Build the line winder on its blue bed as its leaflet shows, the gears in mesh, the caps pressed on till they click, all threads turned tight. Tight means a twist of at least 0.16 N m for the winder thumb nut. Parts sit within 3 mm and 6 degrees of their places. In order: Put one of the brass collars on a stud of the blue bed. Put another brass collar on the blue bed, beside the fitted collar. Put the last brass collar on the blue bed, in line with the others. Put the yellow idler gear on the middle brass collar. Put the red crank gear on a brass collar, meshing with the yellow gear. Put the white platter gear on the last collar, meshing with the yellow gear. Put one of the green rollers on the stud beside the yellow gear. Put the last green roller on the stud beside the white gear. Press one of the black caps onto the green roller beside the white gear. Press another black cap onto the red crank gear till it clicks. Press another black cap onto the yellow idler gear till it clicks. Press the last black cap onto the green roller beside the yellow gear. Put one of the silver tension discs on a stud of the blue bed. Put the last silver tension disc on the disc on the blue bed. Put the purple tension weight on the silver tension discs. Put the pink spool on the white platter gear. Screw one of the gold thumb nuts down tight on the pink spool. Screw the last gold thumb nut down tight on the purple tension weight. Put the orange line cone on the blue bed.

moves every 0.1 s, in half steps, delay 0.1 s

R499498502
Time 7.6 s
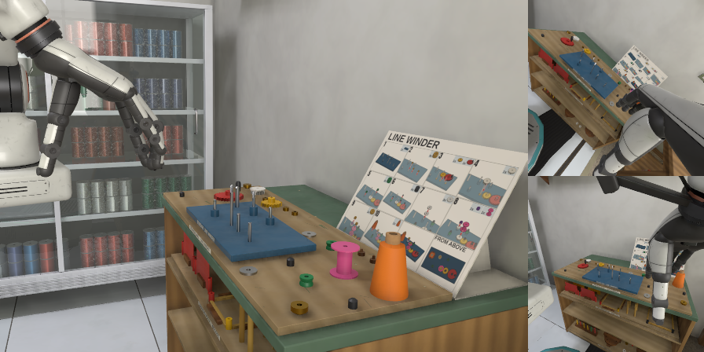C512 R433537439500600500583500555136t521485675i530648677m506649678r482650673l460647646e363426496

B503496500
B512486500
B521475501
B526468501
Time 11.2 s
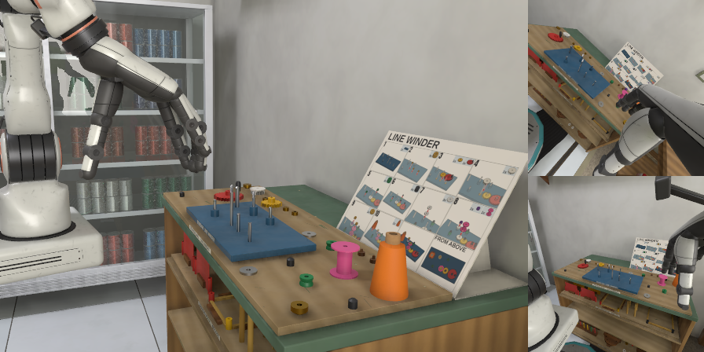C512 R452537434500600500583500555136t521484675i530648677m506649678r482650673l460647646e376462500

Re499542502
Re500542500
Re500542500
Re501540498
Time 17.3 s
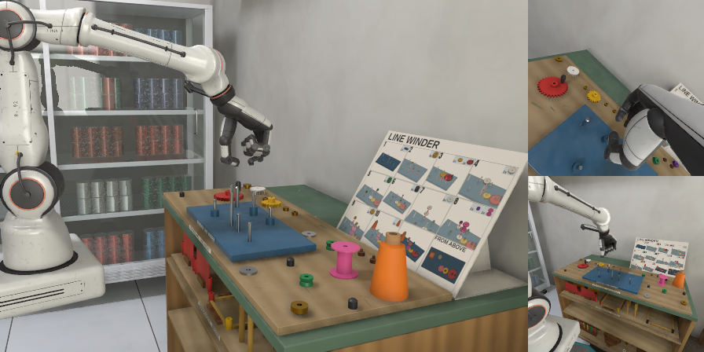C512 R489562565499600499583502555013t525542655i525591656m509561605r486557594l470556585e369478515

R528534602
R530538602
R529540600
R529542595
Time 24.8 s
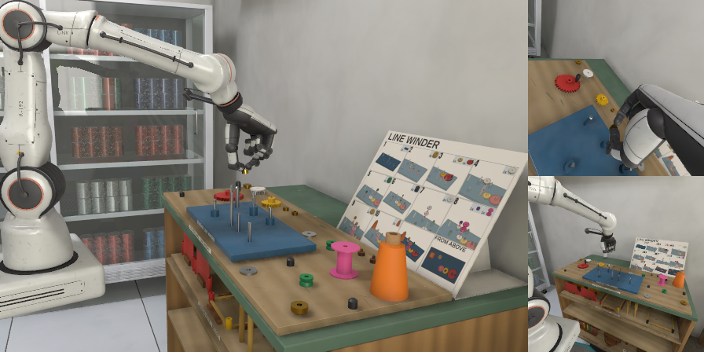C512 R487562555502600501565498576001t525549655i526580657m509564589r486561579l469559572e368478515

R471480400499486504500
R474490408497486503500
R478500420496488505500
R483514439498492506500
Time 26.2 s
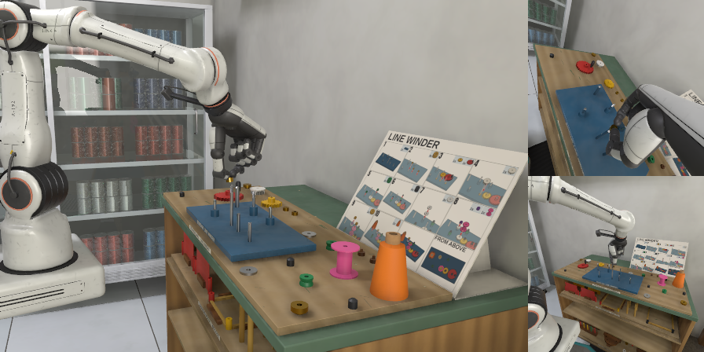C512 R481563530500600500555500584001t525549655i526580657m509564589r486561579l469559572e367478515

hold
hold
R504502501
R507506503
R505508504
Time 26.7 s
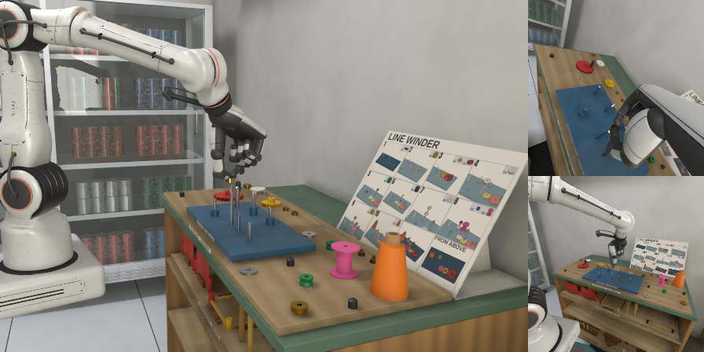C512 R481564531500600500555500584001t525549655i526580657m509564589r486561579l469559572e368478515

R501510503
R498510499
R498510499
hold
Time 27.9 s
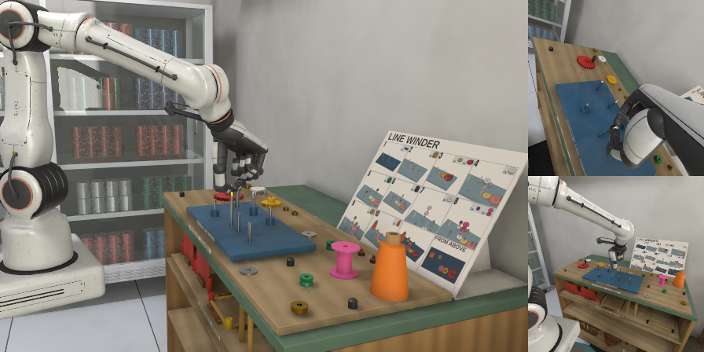C512 R482574531500600500555500584001t524549655i526580657m509564589r486561579l469559572e372478514

R497554501
R497550501
R497546501
R497536501
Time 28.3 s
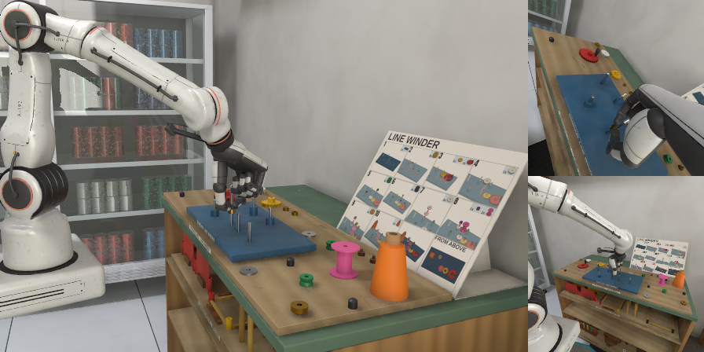C512 R482586531500600500555500584001t524549655i526580657m509564589r486561579l469559572e376479514

R497526501
R497520501
hold
hold
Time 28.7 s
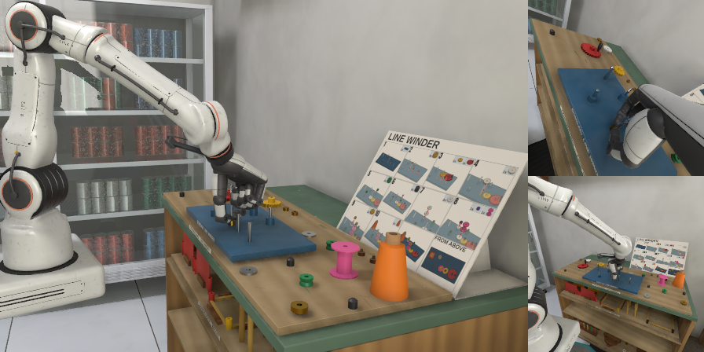C512 R482591531500600500555500584002t524549655i526580657m509564589r486561579l469559572e378479513

hold
Rt501504498i500496498
Rt500501499i500499499
R498496499t500499500i500501500
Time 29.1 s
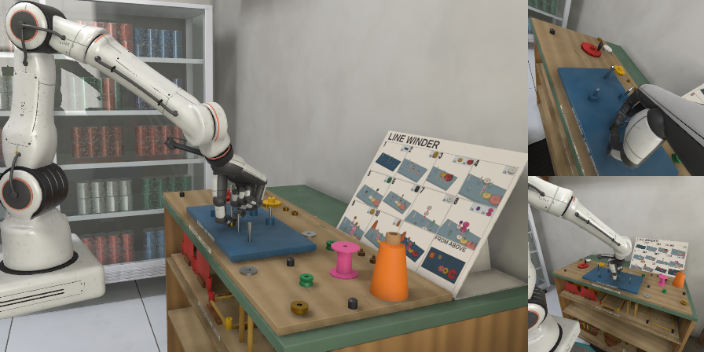C512 R482591531500600500555500584002t524549655i526580657m509564589r486561579l469559572e378479513

R498494499i500502500
R500482500t500498500i500502500
R500466500t500497500i500503500
R500444500t500494500i499507500m500499503r500499502l500499502
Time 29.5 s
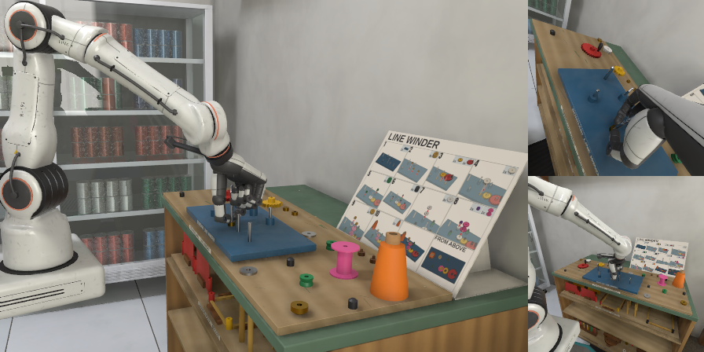C512 R482588531500600500555500584004t524547655i526582657m509564589r486561579l469559572e376478514

R500428500t500493500i499509500m500499508
R501408503t500496500m500497511r500497508l501497507
R505404509499502502500m500499510r500498505l501499504
R528426539499506502500m500500507r500496506l501498508
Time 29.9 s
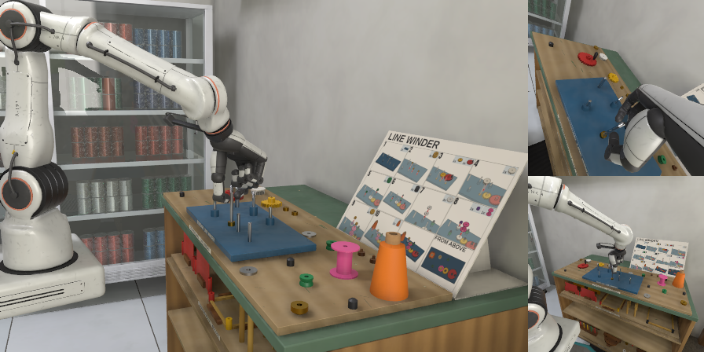C512 R482571531501600500555499583014t524541655i525591657m509561599r486558585l469557577e369478515

R549462571499512502500i500500499m500501504r500497505
R561494589499514502500t501501500m500501503l501499505
R561514591500514500500r500500502
R561528591503514497500r500501502
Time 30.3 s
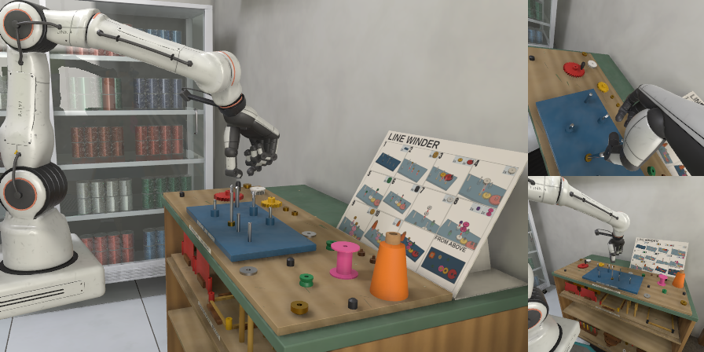C512 R492565546499600499562502578014t524541655i525592656m509562605r486555591l470555584e377479515

R559534588501514496500
R558540588501516496500r500501502
R557544585502514494500
R555552582502514494500
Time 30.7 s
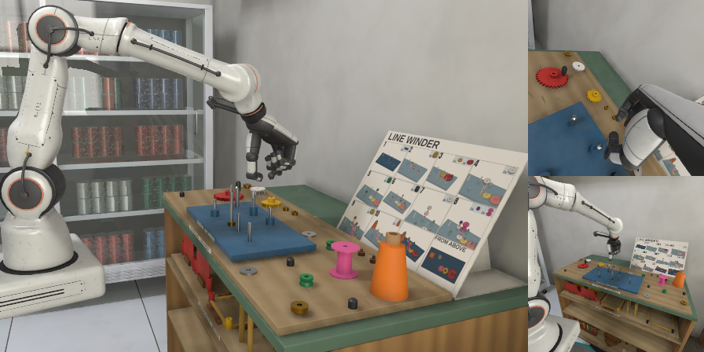C512 R504571563498600499569502572014t525542655i525592656m509562605r486556593l470555584e387480518

R551556576501512496500
R540556561501510496500
R531552547504508495500
R519546529504506495500
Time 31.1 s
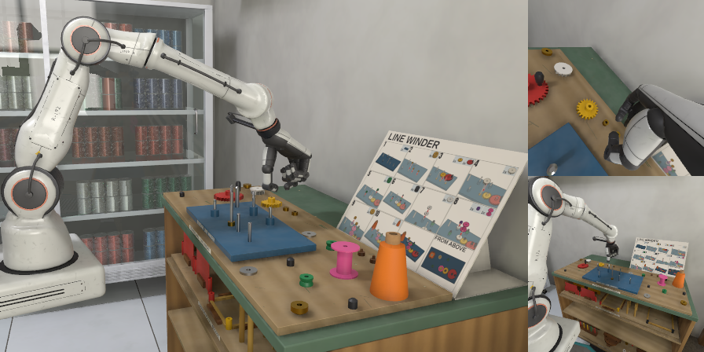C512 R515584580498600499576502565014t525542655i525592656m509562605r486557593l470555584e403486526

R507536514
R502520505
R499508502
hold
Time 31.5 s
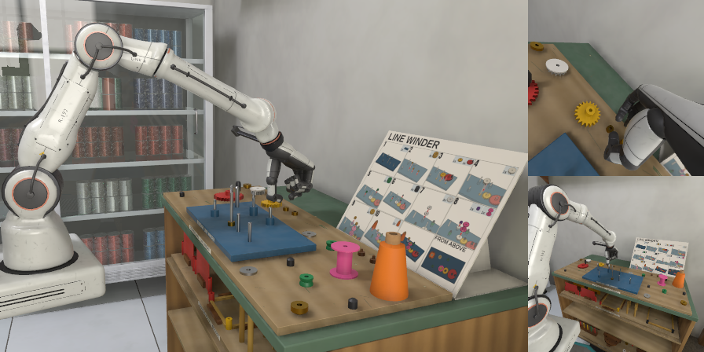C512 R517591584499600500577500564014t525542655i525592656m509562605r486557593l470555584e405487527

hold
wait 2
R499498497
R499496497
hold
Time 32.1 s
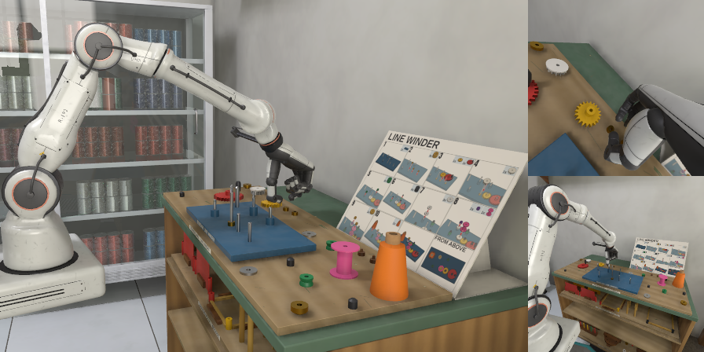C512 R517591584500600500577500564014t525542655i525592656m509562605r486557593l470555584e405487527

hold
hold
R503508503
R507516505
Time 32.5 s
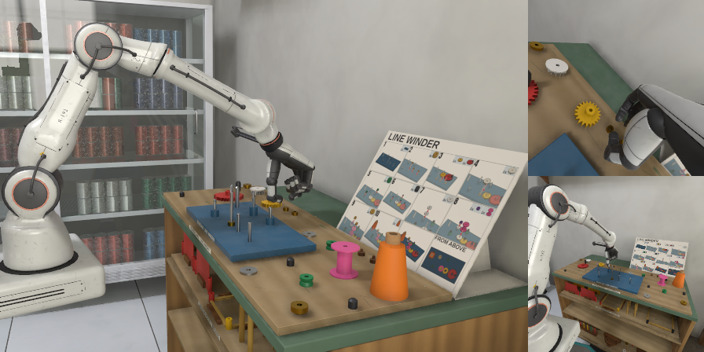C512 R518591584500600500577500564014t525542655i525592656m509562605r486557593l470555584e405487527

R503524503
R499528502
R498524499
R498516499
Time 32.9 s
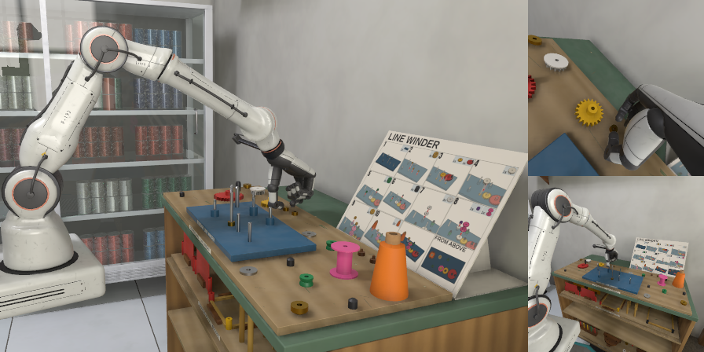C512 R518597584500600500577500564014t525542655i525592656m509562605r486557593l470555584e408489529

R498508499
hold
hold
R496492499
R496484499i499500502
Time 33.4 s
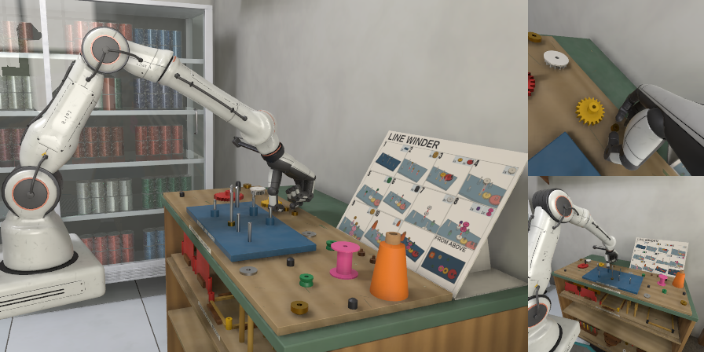C512 R519598584500600500577500564014t525542655i525591656m509562605r486557593l470555584e408489529

Ri500500501
hold
hold
R498496499
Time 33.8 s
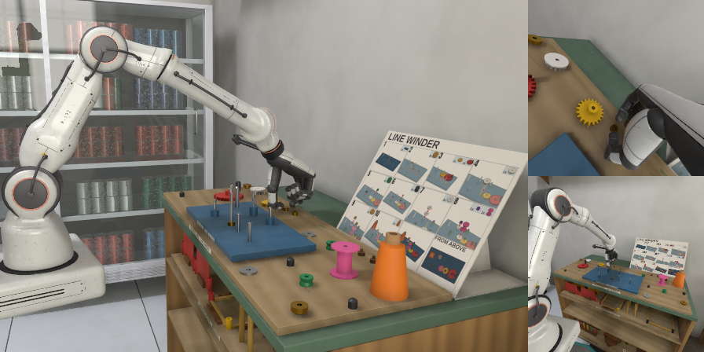C512 R518596584500600500577500564014t525542655i525592657m509562605r486557593l470555584e407489528

hold
hold
Rt500505500i501494500
hold
Ri500494500
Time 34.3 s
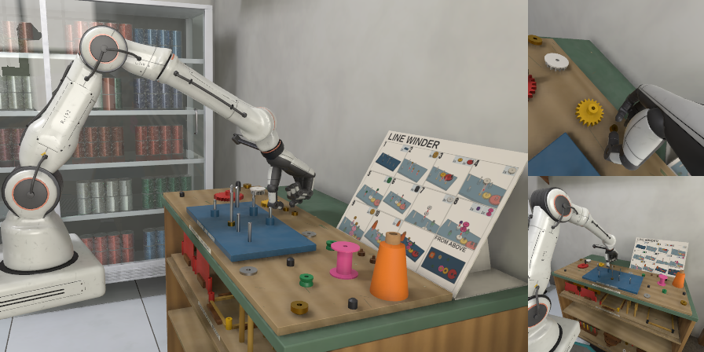C512 R518596584500600500577500564012t525543655i525590657m509562605r486557593l470555584e407488528

Rt500502500i500494500
Ri500494500
Rt500503500i501494500
Rt500504500i501494499
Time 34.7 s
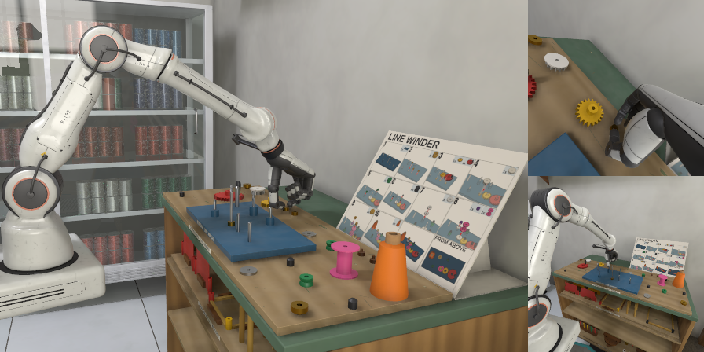C512 R518596584500600500577500564002t525548655i526581657m509562605r486557593l470555584e407488528

Rt499500500i500498499
Rt500503498i500497498m500500498r500501498l500500499
Rt501505497i501495497m500499495r500500496l501500496
R499494497r500500496l501501496
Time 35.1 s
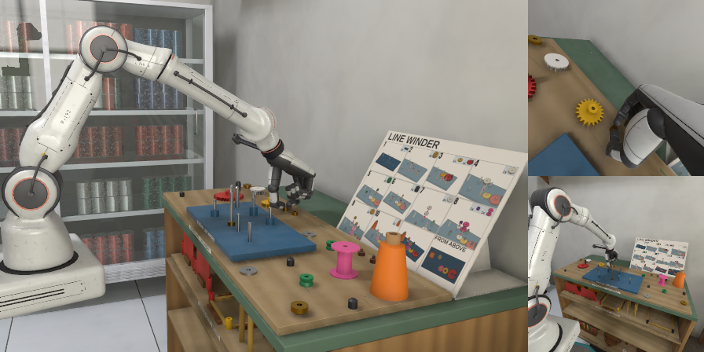C512 R518596584500600500577500564002t524548655i526579657m509562603r486557591l470555583e407488528

R499486497t501507497i501494497m500500495r500500496l501501496
R498472495m500500495r500500496l501501496
R492462488m500500496r500501496
R486452471m500500496r499501496l500501497
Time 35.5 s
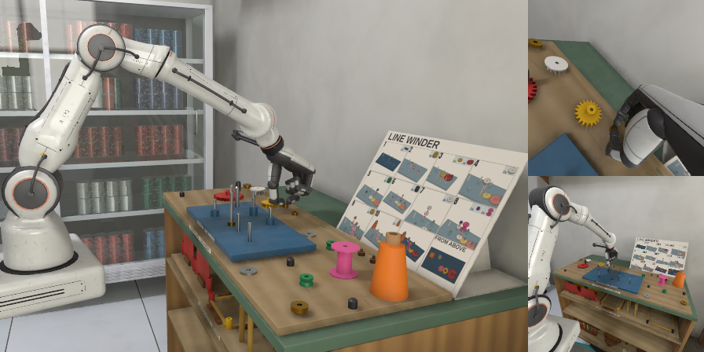C512 R518592584500600500577500564002t525548655i526579657m510562597r487557586l470557578e406488528

R476444452m500500496r499501496l500501497
R467438431m500500496r499501496l500501497
R459438419m500501496l500501497
R458444412
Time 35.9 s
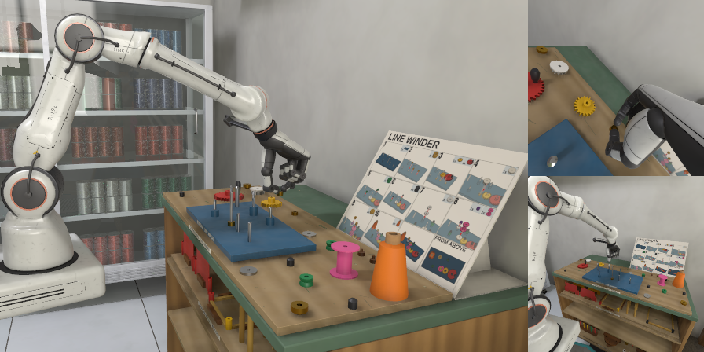C512 R511578570501600501577499564002t525548655i526579657m510562591r486558581l469558574e393482521

R455450407m500502498r500502499l500501498
R454458406
R452462403
R451470401r499502499
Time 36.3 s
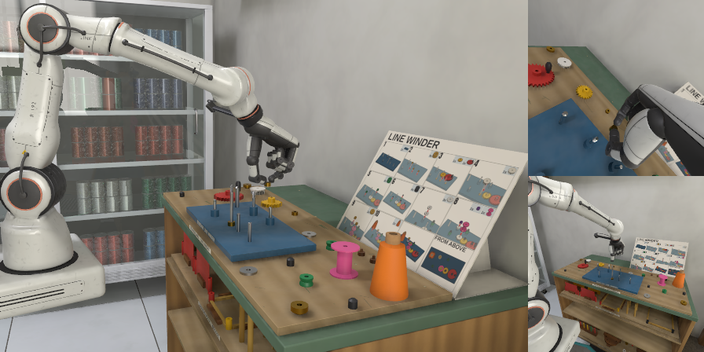C512 R502569550502600501577498564003t525548655i526579657m510564589r486560580l469559572e379479516

R451478401
R451490403
R452506403
R457524414
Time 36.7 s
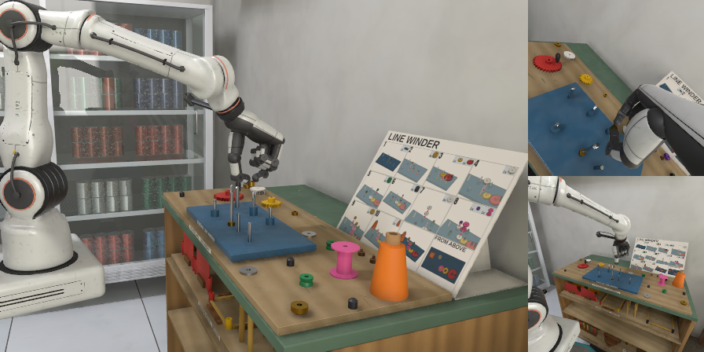C512 R491566529502600501577498564003t525548655i526579657m510564589r485561580l469559572e369478515

R470542436
R481550460
R489548478
R494530493
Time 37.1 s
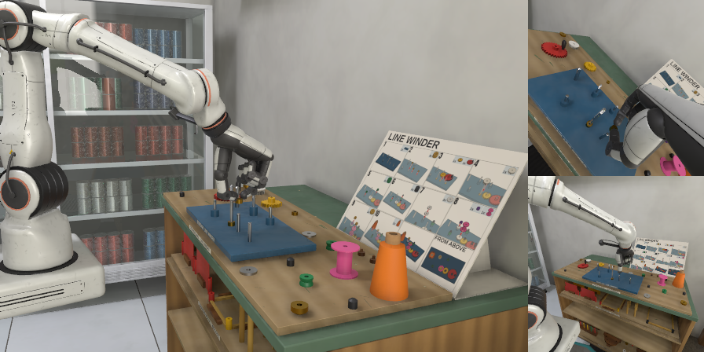C512 R487576519500600501577499564003t525548655i526579657m510564589r485561580l469559572e369478515

R498512499
R500502500
hold
hold
R499502502
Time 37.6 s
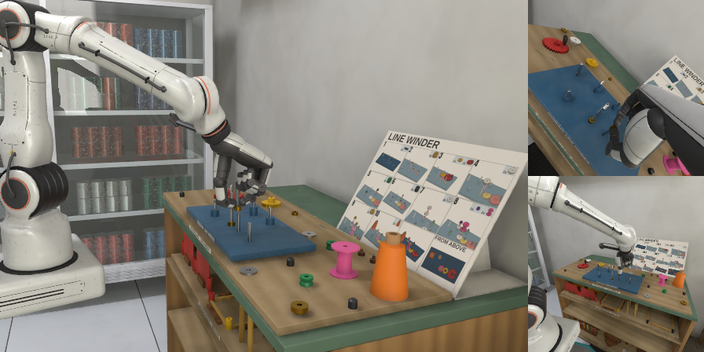C512 R487577519500600500577500564003t525548655i526579657m510564589r485561580l469559572e370478514

R499506502
R499508502
R500510500
R500510500
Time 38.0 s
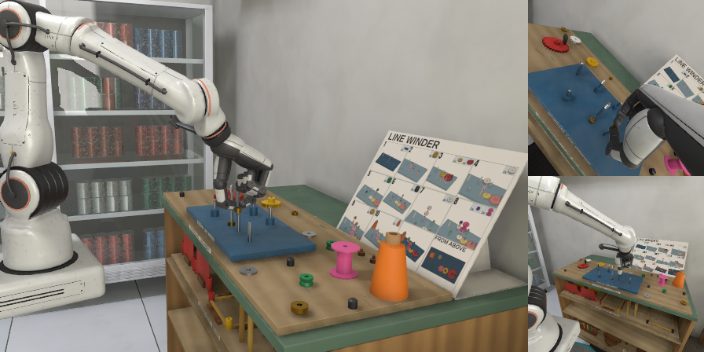C512 R487579519500600500577500564003t525548655i526579657m510564589r485561580l469559572e370478514

R500510500
R498506499
hold
hold
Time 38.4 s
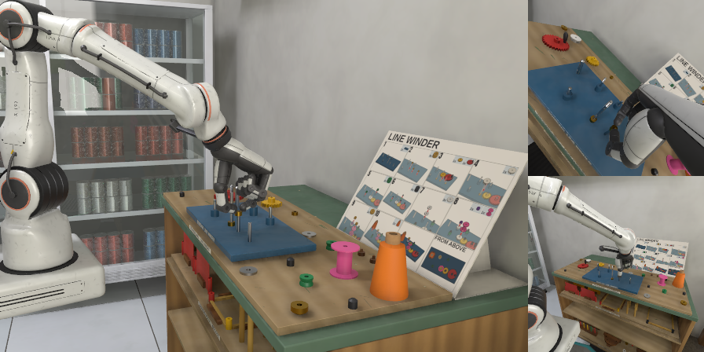C512 R487581519500600500577500564003t525548655i526580657m510564589r485561580l469559572e371478514

hold
R498508499
R498516499
R498526499
R498528499
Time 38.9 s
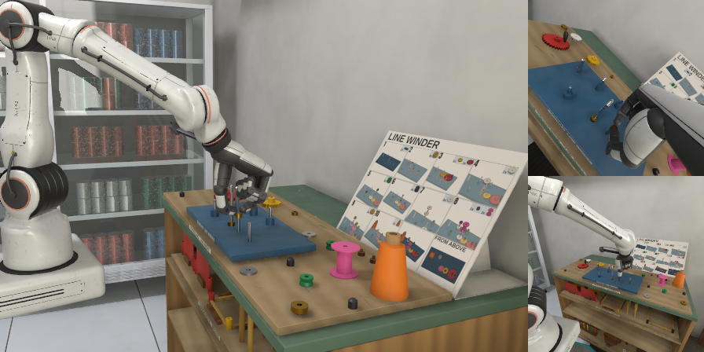C512 R487583519500600500577500564003t525548655i526580657m510564589r485561580l469559572e372478514

R498528499
R498526499
R498522499
R498514499
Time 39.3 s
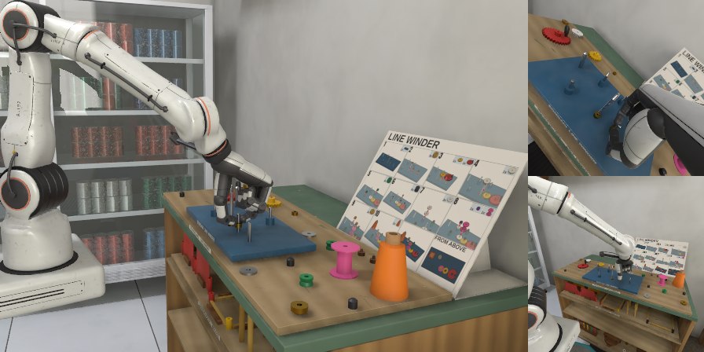C512 R487589519500600500577500564003t525548655i526580657m510564589r485561580l469559572e375478513

R498506499
R498502499i501494498
hold
hold
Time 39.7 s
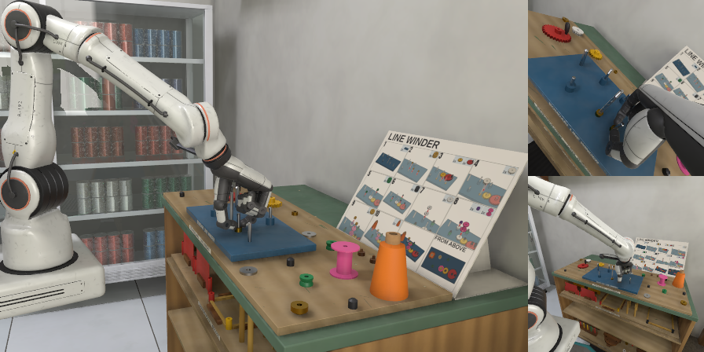C512 R487591519500600500577500564002t525548655i526580657m510564589r485561580l469559572e375478513

Rt500503499i500497499
R498498499t500499500i500500499
R498496499i500501500
R500494500t500498500i500502500
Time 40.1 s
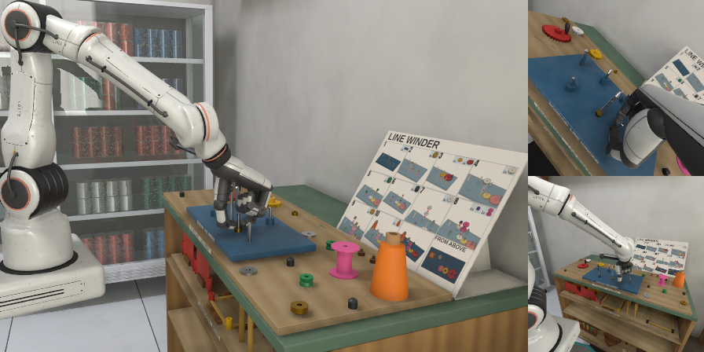C512 R487591519500600500577500564003t525548655i526581658m510564589r485561580l469559572e375478513

R500484500t500497500i500502500
R499470502t500494500i499507499m500499505r500498503l501498503
R502452505t500493500i499510499m499499508r501496505l500498504
R508438512500502500500t500496500m499500508r500498509l501497508
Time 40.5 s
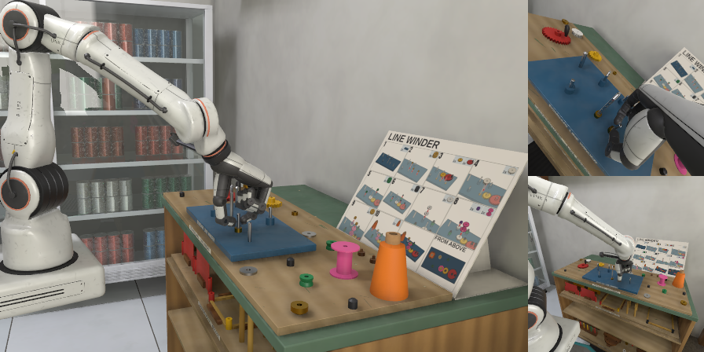C512 R487587519500600500577500564008t525545655i525584657m510564591r485560580l469559573e374478514

R518426525500504500500t500499500m500500508r500499506l500499506
R530424542499508502500t500501500m500499507l501500503
R542438562499510502500m500498505r500500503l501500502
R550458574500512500500i500499500m500500503r500500503l501500502
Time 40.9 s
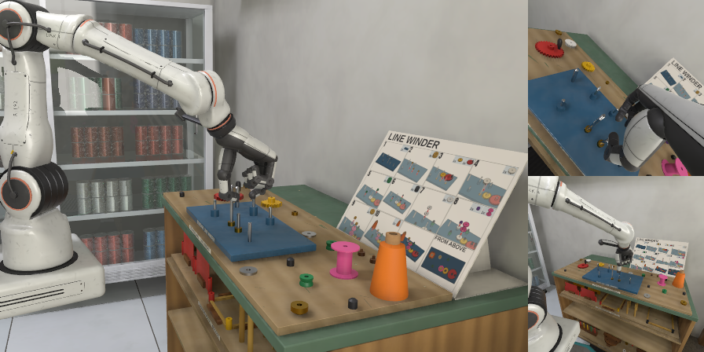C512 R492571526500600500580500560015t525541655i525592657m509562603r486558589l469556580e371478514

R557478583501514498500m500500502r500500503l500500502
R558494586501514498500r500500503l500500503
R558510586501514498500
R557520583501512496500
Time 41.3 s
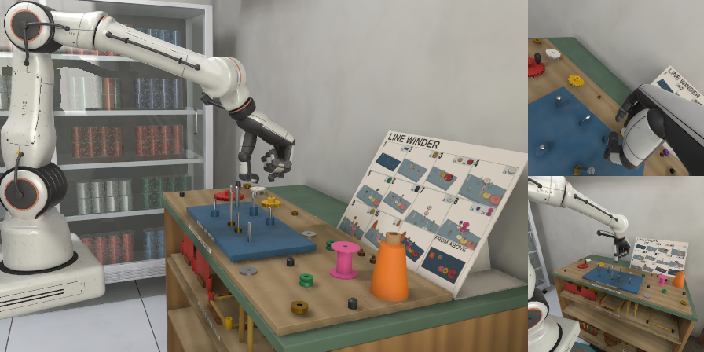C512 R504567544498600499586502552014t525542655i525592657m509562605r486558593l469556584e380479516

R555532584501512496500
R552540579501512496500
R548552573501512496500
R544558563501512496500
